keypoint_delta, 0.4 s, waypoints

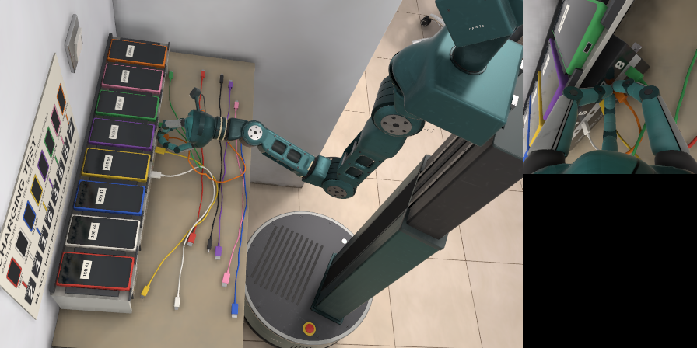R -73 1152 725, -84 54 9, 55 83 8, 5, tips 0 -4 148, 13 7 152, -11 6 152. Base. Camera 1228, 15 87 47, 99 -17 0

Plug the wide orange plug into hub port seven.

R499500500496494498504506500t500487505i502501500m497502501 B500500500
